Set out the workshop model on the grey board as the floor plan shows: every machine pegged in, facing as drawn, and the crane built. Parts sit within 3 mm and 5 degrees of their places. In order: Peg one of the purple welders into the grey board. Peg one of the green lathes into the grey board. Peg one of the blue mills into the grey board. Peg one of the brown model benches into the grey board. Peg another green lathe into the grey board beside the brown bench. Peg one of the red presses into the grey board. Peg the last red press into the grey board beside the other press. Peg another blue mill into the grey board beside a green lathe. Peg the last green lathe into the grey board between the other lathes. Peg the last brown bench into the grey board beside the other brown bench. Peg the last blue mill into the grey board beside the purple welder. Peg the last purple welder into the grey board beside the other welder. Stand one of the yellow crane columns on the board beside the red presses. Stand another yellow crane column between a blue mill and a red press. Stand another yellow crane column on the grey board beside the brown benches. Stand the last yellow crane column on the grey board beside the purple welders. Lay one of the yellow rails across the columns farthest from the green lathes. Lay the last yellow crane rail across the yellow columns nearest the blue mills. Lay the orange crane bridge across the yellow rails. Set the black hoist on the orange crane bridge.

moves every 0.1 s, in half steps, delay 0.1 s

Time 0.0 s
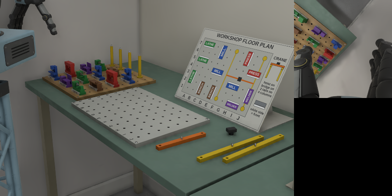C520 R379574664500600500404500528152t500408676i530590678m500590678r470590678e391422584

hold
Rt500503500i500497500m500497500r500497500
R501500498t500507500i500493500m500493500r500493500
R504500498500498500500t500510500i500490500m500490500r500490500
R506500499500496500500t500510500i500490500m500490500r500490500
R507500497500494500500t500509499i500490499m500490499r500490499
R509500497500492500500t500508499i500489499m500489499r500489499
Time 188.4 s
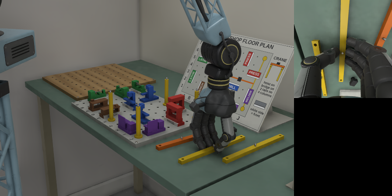C520 R548631513499600501441499581012t500481676i530516679m500516678r470517678e490464488

hold
R499502502502498501500
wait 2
R499494502
R498482503
R494460506
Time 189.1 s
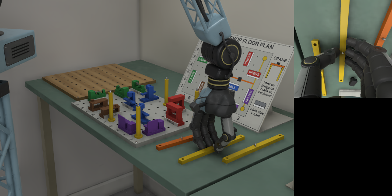C520 R548630513498600501440498580012t500481676i530516678m500516678r470516678e489463487

R487440513
R471420529
R458410547e450424518
R441410564e444420531
R428418577e444422542
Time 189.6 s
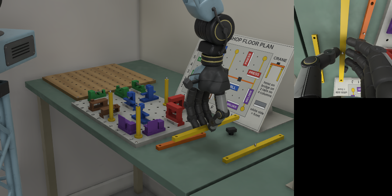C520 R540611521499600501441498580012t500481676i530516678m500516678r470516678e477445492

R421436585e450432551
R424456584499500502500e459448552
R434476572
R447490556
R463498538
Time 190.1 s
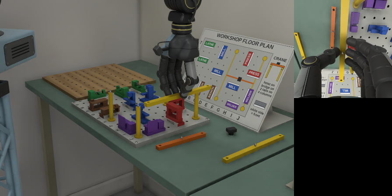C520 R521598541499600501441499580012t500481676i530516678m500516678r470516678e467432505

R479500525
R491500511
hold
hold
R500500500
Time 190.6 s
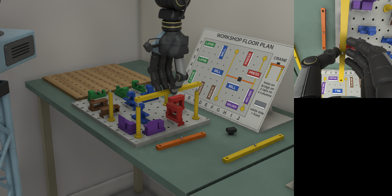C520 R517597546498600501441498580012t500481676i530516678m500516678r470516678e466431507

hold
R499506502
R496510502
R496512502
R499512502
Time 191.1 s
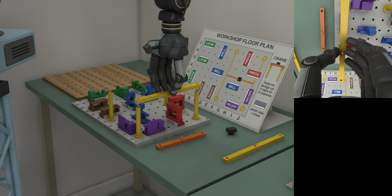C520 R516599546498600501441498580012t500481676i530516678m500516678r470516678e468432508

R500514500
R500514500
R500510500
R500504500
hold
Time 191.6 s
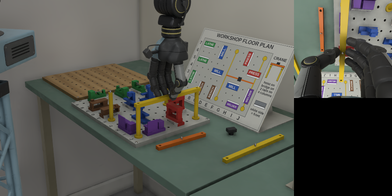C520 R516602546498600501441498580012t500481676i530516678m500516678r470516678e469434509

hold
Rt500503499i500498499m500498499r500499499
R500498500t500501500i500499500m500499500r500499500
Rt500499500i500501500m500501500r500501500
Rt500499500r500501500
Rt500499500i500502500m500502500r500501500
Rt500499500i500502500m500502500r500502500
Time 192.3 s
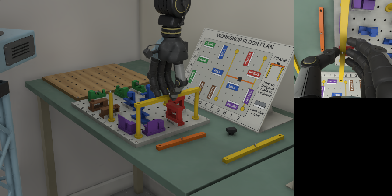C520 R516602546498600501441498580015t500479676i530517679m500518678r470518678e469434509

Rt500495500i500505500m500505500r500505500
Ri500505500
Rt500497500
R498494499
R498484499
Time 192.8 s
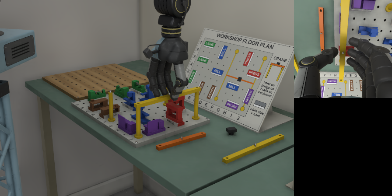C520 R516602546498600501441498580024t500475676i530523679m500522678r470522678e469433509

R500472500
R503464499
R514470493
R530484484
R554496473
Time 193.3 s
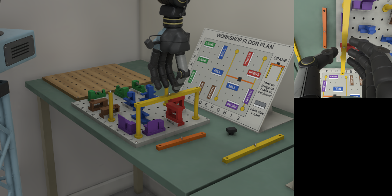C520 R520594545499600501441498580024t500475676i530523679m500522678r470522678e465430506

R573500461
R591500452
R605500444
R614502443
R613504440
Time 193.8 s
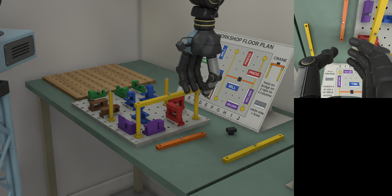C520 R545595531497600501441498580024t500475676i530523679m500522678r470523678e475441496

R612516442
R611530443
R599550450e554584473
R583568456
R560572467
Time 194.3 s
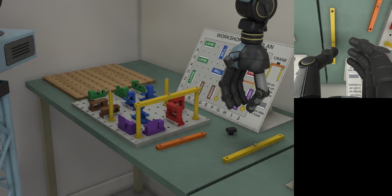C520 R573605517497600501441497580024t500475676i530523679m500522678r470522678e489463488

R539566480
R520548491
R507530497
R502514501
R499506502
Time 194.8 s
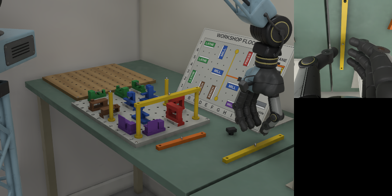C520 R579617514498600501441498580024t500475676i530523679m500522678r470522678e495474487

hold
hold
hold
hold
R500506500
R497514501
